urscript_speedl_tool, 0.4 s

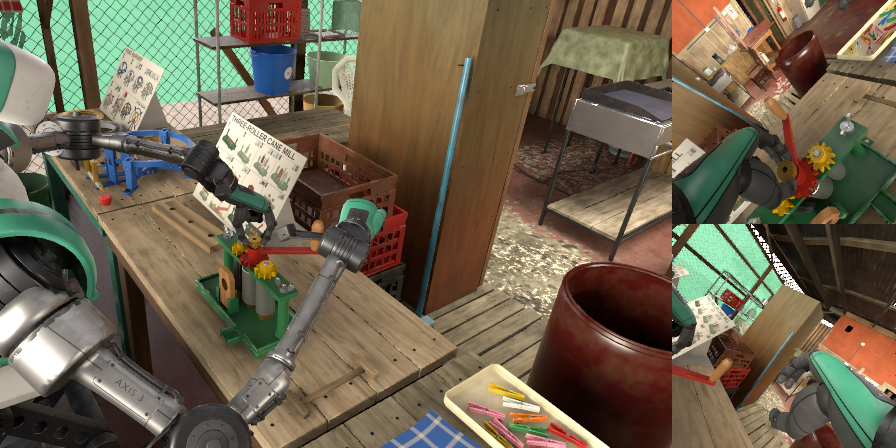R 78 527 894, 14 79 59, 18 -61 77, 36, tips 15 21 124, 23 72 126, 7 72 125, -10 40 66, -21 39 60. L -133 638 1031, 0 100 0, -91 0 -42, 23, tips 15 -30 124, 24 -67 125, 6 -69 125, -10 -40 62, -21 -39 56. Base. Camera 840, 4 49 87, 100 -8 0

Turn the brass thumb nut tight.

speedl(in_tool([0.000, 0.000, 0.000, 0.00, 0.00, 0.00]), a=5) # right
rq_move(159) # right
set_thumb([0.000, 0.000, 0.000]) # right
set_index([0.000, 0.000, 0.000]) # right
set_middle([0.000, 0.000, 0.000]) # right
set_ring([0.000, 0.000, 0.000]) # right
set_little([0.000, 0.000, 0.000]) # right
speedl(in_tool([-0.001, 0.000, 0.000, -0.01, -0.01, 1.83]), a=5) # left
rq_move(235) # left
set_thumb([0.001, -0.013, -0.004]) # left
set_index([0.000, 0.003, -0.001]) # left
set_middle([0.000, 0.007, -0.004]) # left
set_ring([0.000, 0.000, -0.006]) # left
set_little([-0.001, 0.000, -0.007]) # left
set_base([0.000, 0.000, 0.000])
